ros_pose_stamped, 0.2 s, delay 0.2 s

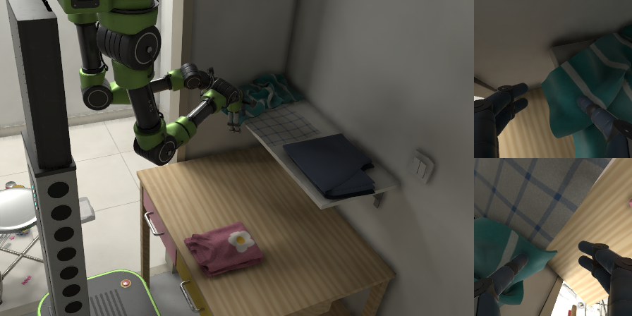R 597 49 1092, 34 11 -93, -66 -67 -33, 71, tips 0 -44 145, 12 43 147, -12 43 147. L 593 233 1089, 44 43 -79, 86 -46 23, 69, tips 0 43 145, 12 -43 146, -12 -43 147. Base. Camera -280 -1381 2104, 43 69 -58, 88 -46 10
right_pose: {position: {x: 0.5967, y: 0.0489, z: 1.0917}, orientation: {x: -0.904, y: 0.386, z: -0.137, w: 0.122}}
right_gripper: {position: 0.0706}
right_thumb: {thumb_x: 0.0000, thumb_y: -0.0443, thumb_z: 0.1454}
right_index: {index_x: 0.0115, index_y: 0.0433, index_z: 0.1465}
right_middle: {middle_x: -0.0115, middle_y: 0.0435, middle_z: 0.1465}
left_pose: {position: {x: 0.5932, y: 0.2327, z: 1.0891}, orientation: {x: -0.792, y: -0.516, z: -0.321, w: 0.064}}
left_gripper: {position: 0.0688}
left_thumb: {thumb_x: 0.0000, thumb_y: 0.0431, thumb_z: 0.1453}
left_index: {index_x: 0.0115, index_y: -0.0428, index_z: 0.1463}
left_middle: {middle_x: -0.0115, middle_y: -0.0428, middle_z: 0.1466}
base: {forward: 0.0000, left: 0.0000, turn_left: 0.000}

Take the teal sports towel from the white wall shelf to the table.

right_pose: {position: {x: 0.5969, y: 0.0495, z: 1.0911}, orientation: {x: -0.904, y: 0.386, z: -0.137, w: 0.122}}
right_gripper: {position: 0.0719}
right_thumb: {thumb_x: 0.0000, thumb_y: -0.0455, thumb_z: 0.1454}
right_index: {index_x: 0.0115, index_y: 0.0441, index_z: 0.1465}
right_middle: {middle_x: -0.0115, middle_y: 0.0442, middle_z: 0.1465}
left_pose: {position: {x: 0.5932, y: 0.2322, z: 1.0874}, orientation: {x: -0.793, y: -0.515, z: -0.319, w: 0.065}}
left_gripper: {position: 0.0704}
left_thumb: {thumb_x: 0.0000, thumb_y: 0.0446, thumb_z: 0.1463}
left_index: {index_x: 0.0115, index_y: -0.0431, index_z: 0.1463}
left_middle: {middle_x: -0.0115, middle_y: -0.0432, middle_z: 0.1466}
